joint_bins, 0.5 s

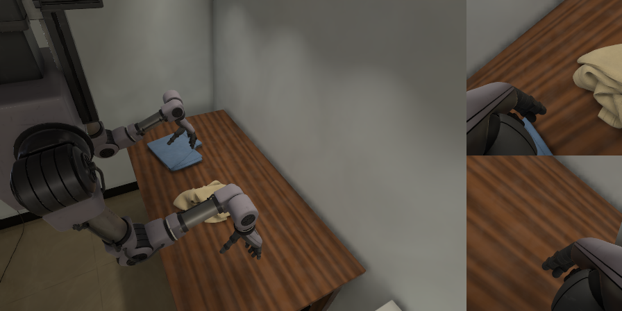R joints 7 -10 99 -10 -97 -1, 418 -215 178, -47 1 -88, 88 -1 -47, 96, tips 15 -12 123, 26 106 124, 5 106 125, -16 106 122, -40 102 103. L joints 5 17 111 17 -103 6, 412 347 238, -42 0 -91, -91 0 42, 96, tips 15 12 123, 26 -105 124, 5 -106 125, -16 -106 122, -40 -102 103. Torso joints 614. Base. Camera 149 -645 1015, 37 67 -64, 89 -45 4

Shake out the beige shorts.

128 128 129 128 127 128 255 128 128 128 128 128 128 128 128 128 128 128 128 128 128 128 128 128 129 128 127 128 255 128 128 128 128 128 128 128 128 128 128 128 128 128 128 128 116 128 128 128
